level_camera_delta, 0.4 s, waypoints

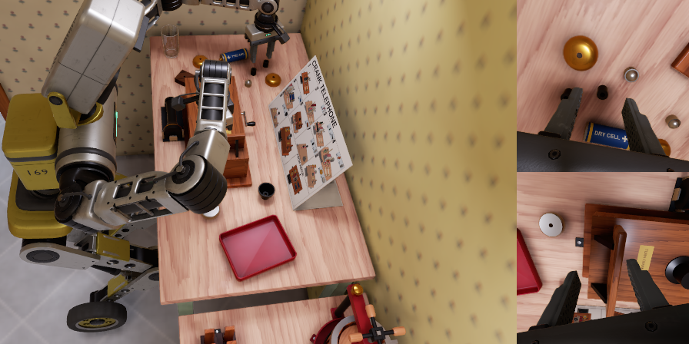R -23 907 716, -1 100 -1, -46 0 89, 54. L 111 1002 1129, 0 100 0, -89 0 -45, 47. Base. Camera 1844, 8 83 56, 99 -10 0

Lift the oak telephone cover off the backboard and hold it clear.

R499497636501537500500 L500499500
